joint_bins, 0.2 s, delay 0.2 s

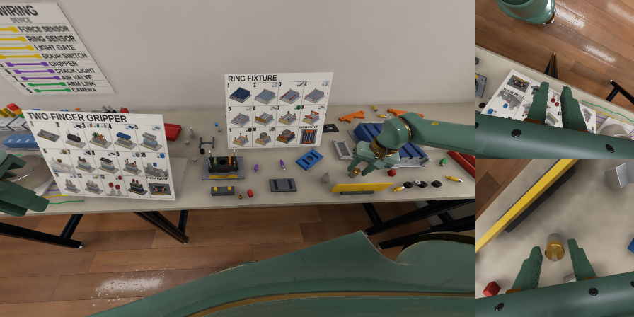R joints 98 90 -120 98 -115 73 -153, 334 -543 42, 0 0 -100, 63 78 0, 38. L joints 126 74 -99 137 152 -121 104, 306 294 294, 0 0 -100, 1 100 0, 19. Torso joints 371. Base. Camera 127 -19 550, 59 -15 -80, -25 -97 0

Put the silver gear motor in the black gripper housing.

128 128 128 128 128 128 128 0 128 128 128 128 128 128 128 44 128 128 128 128
